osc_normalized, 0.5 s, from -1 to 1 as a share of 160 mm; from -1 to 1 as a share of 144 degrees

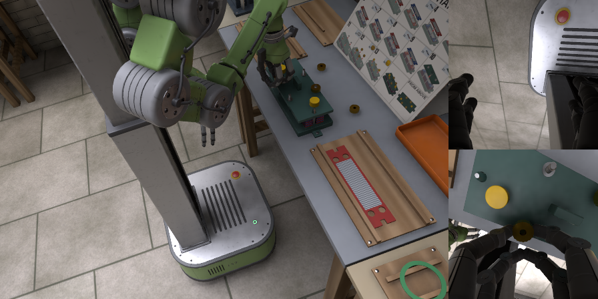R 300 -24 889, 0 0 -100, 41 -91 1, 19, tips 19 -18 146, 18 18 146, -18 5 145, -18 -5 145. L 66 215 525, -24 12 -96, -2 -99 -12, 126, tips 18 74 147, 18 -74 147, -18 -74 147, -18 74 147. Base. Camera 21 -769 1601, 7 62 -78, 94 -30 -15

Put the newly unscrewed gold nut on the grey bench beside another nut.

[0.001, 0.001, 0.011, 0.000, 0.000, 0.000, 0.93, 0.000, 0.000, 0.000, 0.000, 0.000, 0.000, 0.000, 0.000, 0.000, 0.000, 0.000, 0.000, 0.000, 0.000, 0.000, 0.000, 0.000, 0.000, -1.00, 0.000, 0.000, 0.000, 0.000, 0.000, 0.000, 0.000, 0.000, 0.000, 0.000, 0.000, 0.000, 0.000, 0.000, 0.000]
